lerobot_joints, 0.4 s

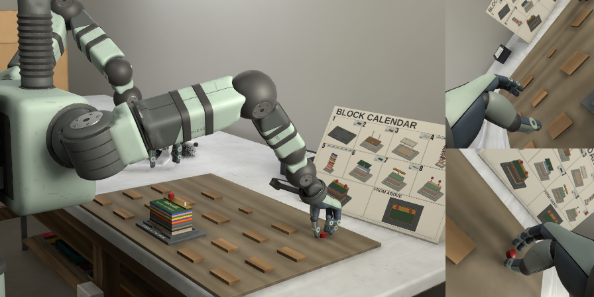R joints 113 23 25 79 17 6 -26, 655 -242 26, 6 1 -100, 100 -1 6, 26, tips 13 20 105, 20 58 105, 5 59 106, -8 34 55. L joints 142 24 47 136 54 16 11, 440 130 144, 3 0 -100, -100 1 -3, 58, tips 12 -4 105, 20 -75 106, 5 -75 105, -8 -34 55. Torso joints 656. Base. Camera -388 -1130 566, 61 75 -25, 78 -62 4
{"right_j1.pos": 113.2, "right_j2.pos": 22.6, "right_j3.pos": 25.1, "right_j4.pos": 79.2, "right_j5.pos": 17.5, "right_j6.pos": 5.9, "right_j7.pos": -26.5, "right_grip.pos": 32, "right_thumb_x.pos": 12.8, "right_thumb_y.pos": 20.4, "right_thumb_z.pos": 105.1, "right_index_x.pos": 20.0, "right_index_y.pos": 58.4, "right_index_z.pos": 105.3, "right_middle_x.pos": 4.9, "right_middle_y.pos": 58.7, "right_middle_z.pos": 105.6, "right_ring_x.pos": -8.3, "right_ring_y.pos": 33.9, "right_ring_z.pos": 55.4, "left_j1.pos": 142.4, "left_j2.pos": 23.7, "left_j3.pos": 46.8, "left_j4.pos": 135.6, "left_j5.pos": 53.5, "left_j6.pos": 16.3, "left_j7.pos": 11.3, "left_grip.pos": 73, "left_thumb_x.pos": 12.1, "left_thumb_y.pos": -3.7, "left_thumb_z.pos": 105.0, "left_index_x.pos": 19.9, "left_index_y.pos": -74.8, "left_index_z.pos": 105.7, "left_middle_x.pos": 4.9, "left_middle_y.pos": -74.7, "left_middle_z.pos": 105.5, "left_ring_x.pos": -8.0, "left_ring_y.pos": -34.0, "left_ring_z.pos": 55.0, "t1.pos": 656.5, "forward.pos": 0.0, "left.pos": 0.0, "turn_left.pos": 0.0}

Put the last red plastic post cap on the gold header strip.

{"right_j1.pos": 112.3, "right_j2.pos": 22.4, "right_j3.pos": 25.1, "right_j4.pos": 78.5, "right_j5.pos": 17.0, "right_j6.pos": 6.0, "right_j7.pos": -26.6, "right_grip.pos": 9, "right_thumb_x.pos": 12.2, "right_thumb_y.pos": 30.9, "right_thumb_z.pos": 104.4, "right_index_x.pos": 20.0, "right_index_y.pos": 50.0, "right_index_z.pos": 105.4, "right_middle_x.pos": 4.9, "right_middle_y.pos": 48.5, "right_middle_z.pos": 105.7, "right_ring_x.pos": -8.3, "right_ring_y.pos": 34.0, "right_ring_z.pos": 54.8, "left_j1.pos": 147.9, "left_j2.pos": 44.1, "left_j3.pos": 38.3, "left_j4.pos": 129.5, "left_j5.pos": 51.1, "left_j6.pos": 10.3, "left_j7.pos": -15.1, "left_grip.pos": 100, "left_thumb_x.pos": 13.1, "left_thumb_y.pos": 9.9, "left_thumb_z.pos": 103.5, "left_index_x.pos": 19.9, "left_index_y.pos": -88.2, "left_index_z.pos": 104.3, "left_middle_x.pos": 4.9, "left_middle_y.pos": -89.0, "left_middle_z.pos": 105.1, "left_ring_x.pos": -8.0, "left_ring_y.pos": -34.0, "left_ring_z.pos": 55.1, "t1.pos": 656.6, "forward.pos": -0.2, "left.pos": 0.0, "turn_left.pos": 0.0}
